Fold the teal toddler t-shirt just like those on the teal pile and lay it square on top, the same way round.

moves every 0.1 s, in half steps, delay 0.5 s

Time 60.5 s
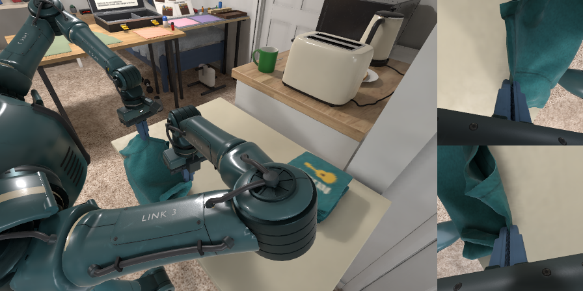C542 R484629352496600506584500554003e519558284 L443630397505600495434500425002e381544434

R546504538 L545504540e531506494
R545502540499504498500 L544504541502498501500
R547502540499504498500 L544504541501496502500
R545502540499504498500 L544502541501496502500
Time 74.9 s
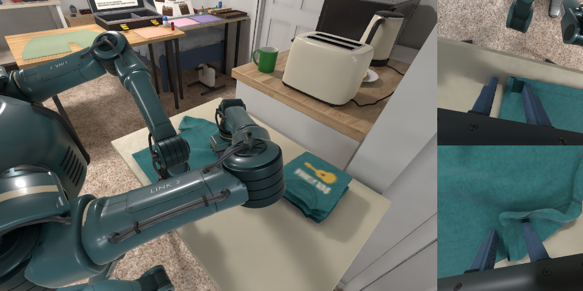C542 R512639376500600501592500539038e517564303 L479640333500600500435500576038e439553389

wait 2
L500502500
hold
L500504500
L500504500
L500504500
hold
L500506500
L500500500
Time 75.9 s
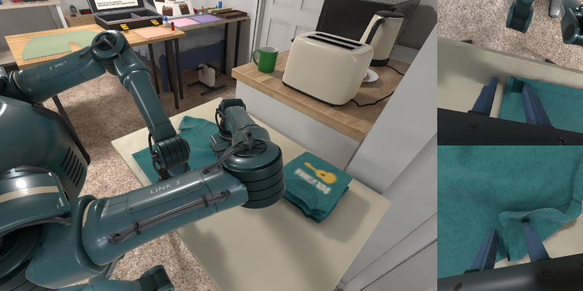C542 R512639376500600501592500539038e517564303 L479640333500600500435500576038e439553389

hold
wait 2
R500500500
hold
hold
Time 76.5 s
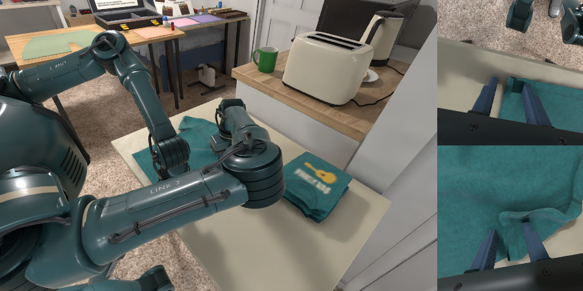C542 R512639376500600501592500539038e517564303 L479640333500600500435500576038e439553389

hold
R500502500500500500493 L499502502500500500494
L499502504
R500502500500500500490 L496502505500500500491
R500500500500500500494 L496502505
R500500500500500500490 L497502503500500500493
L497502503
R500502500500500500494 L497502503500500500494
L495502505
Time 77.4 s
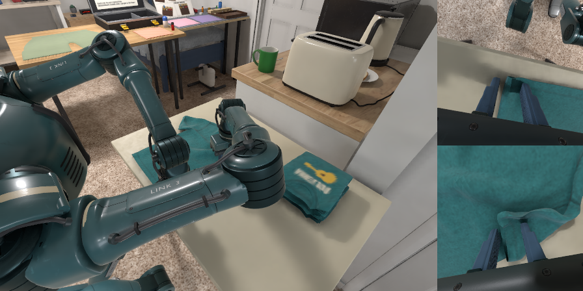C542 R512639376500600501592500539028e517564303 L479640333500600500435500576028e438553389

R500502500500500500496 L495502505500500500495
L496502505
R500500500500500500495 L497502503500502500495
L496502505
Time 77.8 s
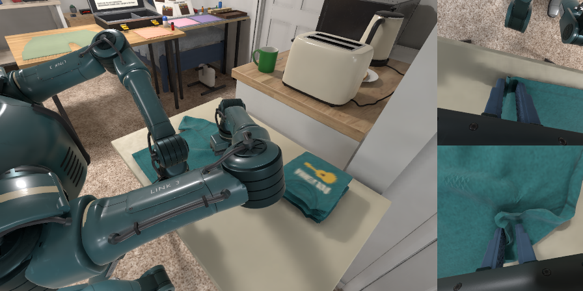C542 R512639376500600501592500539014e517564303 L478640334500600500435500576014e438553390

hold
L498502501
hold
hold
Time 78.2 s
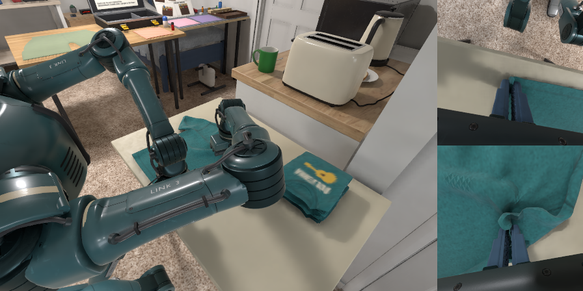C542 R512639376500600501592500539004e517564303 L477640335500600500435500576003e438553391

hold
hold
R509488498499506502500
R516476496499514502500
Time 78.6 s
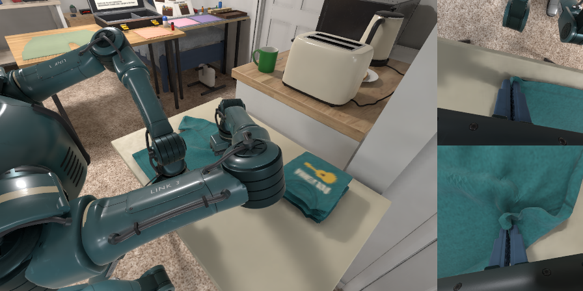C542 R512639376500600501592500539004e517564303 L477640336500600500435500576002e437552391

R519470497500518500500
R521470498498516499500
R521468498498516499500
R519470497500516500500
R513480497
hold
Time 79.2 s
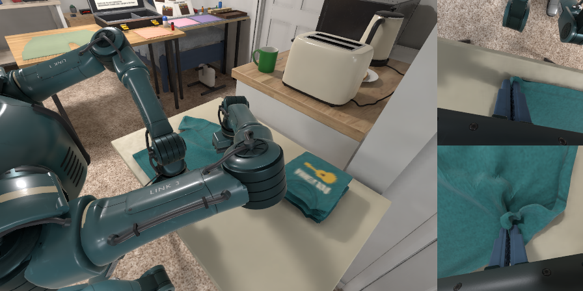C542 R515635375499600500595500532004e517563302 L477640336500600500435500576002e437552391

L498502499
hold
hold
hold
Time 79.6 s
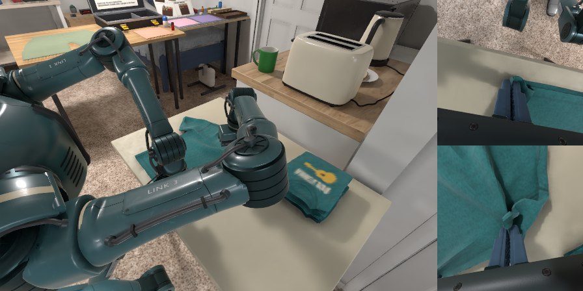C542 R518629374499600500597501522004e517560301 L477640336500600500435500576002e437552391

hold
R498516508501494498500
R494530515501486498500
R491536516501482498500
R492532514502482499514
R493522509502488499500
hold
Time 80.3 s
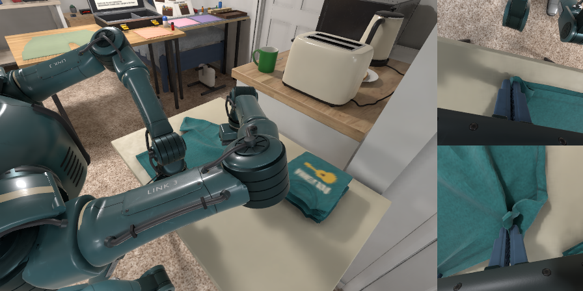C542 R518630375499600500597501524004e517561301 L477640336500600500435500576002e437552392

hold
hold
hold
hold
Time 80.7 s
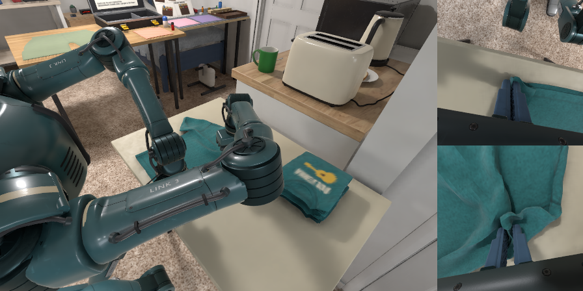C542 R517636377500600501594500535018e516564304 L477640336500600500435500576002e437552392

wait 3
R501496498
R501490498500500500491
R500492500500500500491
R500498500500500500484
R500500500
hold
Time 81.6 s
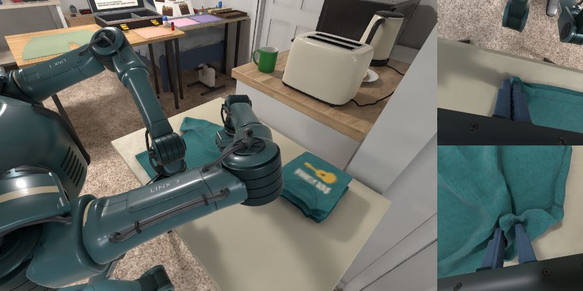C542 R517636377500600501594499535018e516564304 L477640336500600500435500576002e437552392

hold
hold
hold
hold
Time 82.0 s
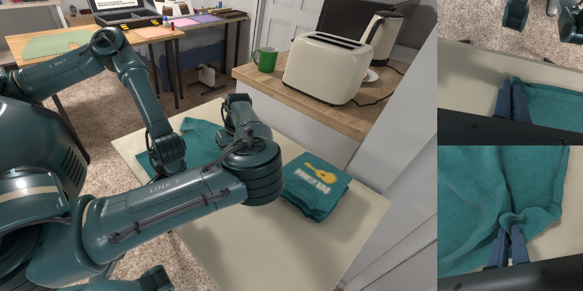C542 R517635377500600501594499535003e516564304 L477640336500600500435500576002e437552391

hold
R508486492498514499500
R518472486498528499500
R523464484500536500500
R519468483499534502500
R511478489499522502500
hold
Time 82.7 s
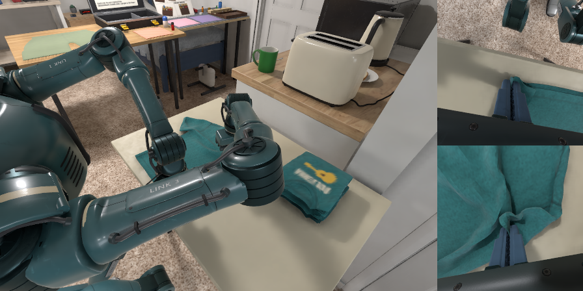C542 R517634377500600500595500531003e516563303 L477640336500600500435500576002e437552392

hold
R500502500
hold
hold
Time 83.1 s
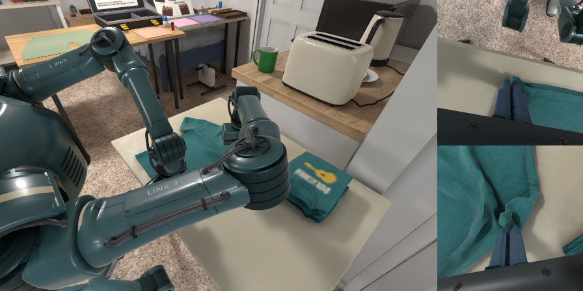C542 R521628373500600500600500510003e517560300 L477640336500600500435500576002e437552391

R507494496501514498500
R515488492501528498500
R517484490500536500500e498484491
R517486490500536500500
R515486492500536500500
R517486490500536500500
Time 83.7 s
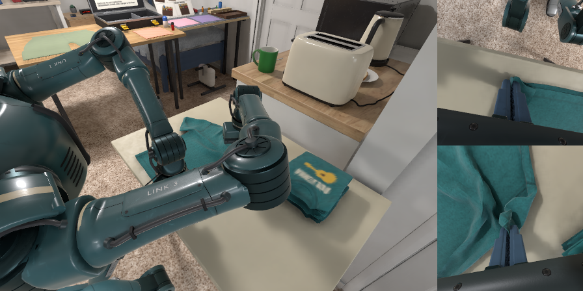C542 R521628373500600500600500509003e517560299 L477640336500600500435500576002e437552391

R517484490500534500500
R515486490500534500500
R515498490500536500500
R517510490500536500500
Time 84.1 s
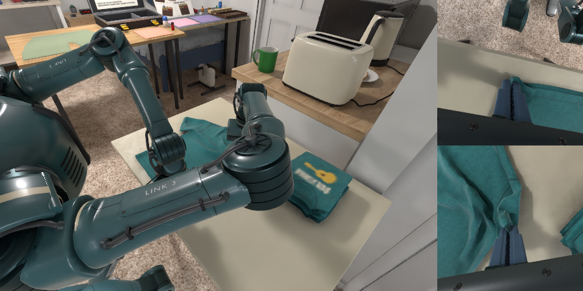C542 R525625371500600500599500483003e517557298 L477640336500600500435500576002e437552392

R517516490500534500500
R515514490501534498500
R515514492501536498500
R517514492500536500500
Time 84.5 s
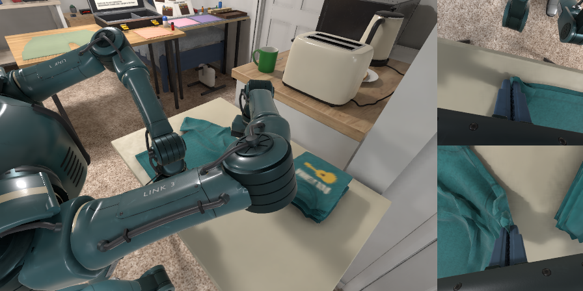C542 R528622369500600500591500458003e517556296 L477640336500600500435500576002e437552392

R517516490500536500500
R515516490500534500500
R513518491500532500500
R514520494500532500500
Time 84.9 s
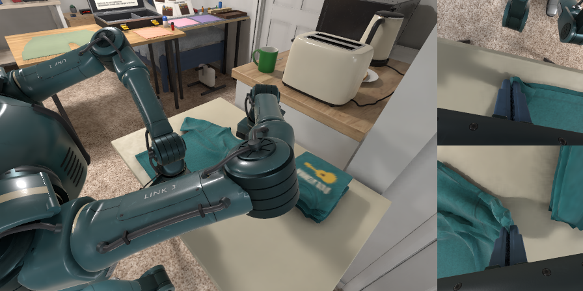C542 R532625367500600500577500436003e518557294 L477640336500600500435500576002e437552392

R514520494501532498500e500500500
R512522493501532498500
R512520493500532500500
R512522493500530500500
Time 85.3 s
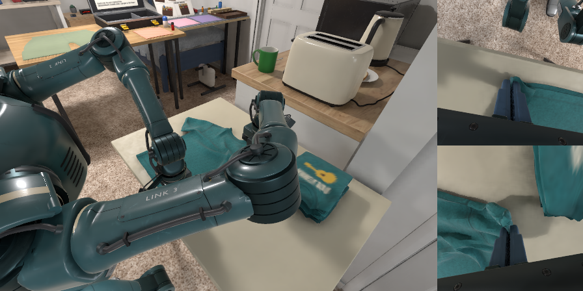C542 R535628365500600500558500419003e518559294 L477640336500600500435500576002e437552392

R507514496500518500500
hold
hold
hold
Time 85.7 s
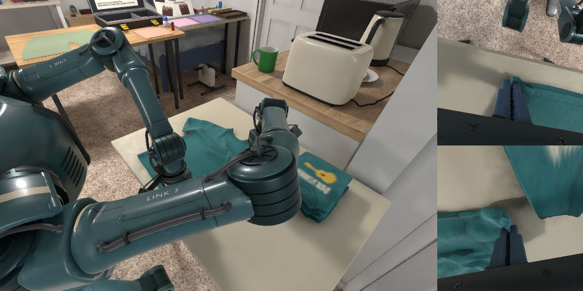C542 R537632364500600500538500407003e518560294 L477640336500600500435500576002e437552392

hold
R501500502
R505500505500498500500
R506500508
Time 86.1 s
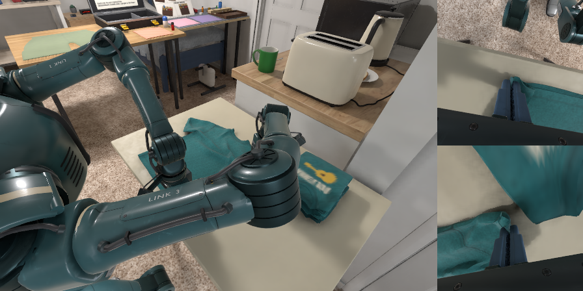C542 R539635363500600499527499404003e519560294 L477640336500600500435500576002e437552391

R506498510502498501500
R506500510502498501500
R506500510500496500500
R506500508
R506500508500498500500
R506500508500498500500
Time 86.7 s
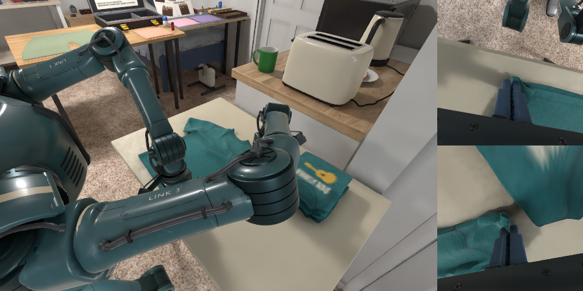C542 R540635364500600500529500404003e518561295 L477640336500600500435500576002e437552391

R506500508500496500500
R506500508
R506500508501498498500
R506500510501498498500
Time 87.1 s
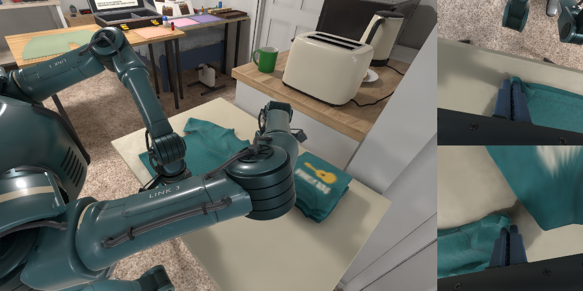C542 R541635366500600500531500405003e518562297 L477640336500600500435500576002e437552391

R506500510
R506500508500498500500
R506500508502496501500
R505500505
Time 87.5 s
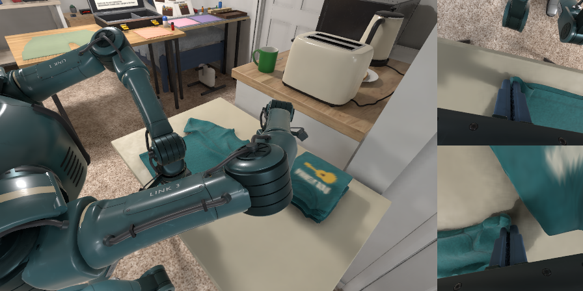C542 R542635368500600500533500406003e518562299 L477640336500600500435500576002e437552391

R503500503
hold
hold
R491488502498494499500 L499496502497500497500
